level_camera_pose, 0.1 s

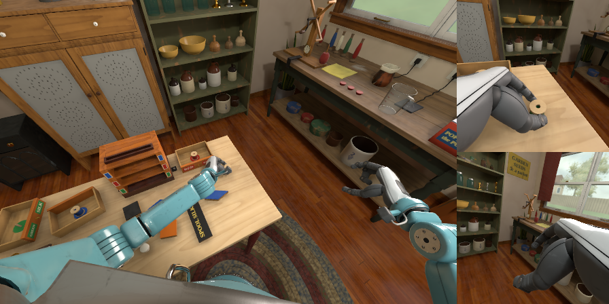R 368 450 278, -35 74 57, 48 -38 79, 41, tips 15 8 124, 15 85 125, 6 43 74. L -7 620 437, 61 72 33, 48 0 -88, 13, tips 15 -25 124, 15 -62 125, 7 -44 67. Base. Camera 652, 0 76 64, 100 0 0
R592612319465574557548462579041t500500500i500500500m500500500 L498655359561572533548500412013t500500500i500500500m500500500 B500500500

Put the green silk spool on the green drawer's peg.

R592612320465574557548462579041i500501500 L498647356561572533548500412000t500490498i501510497m500500498
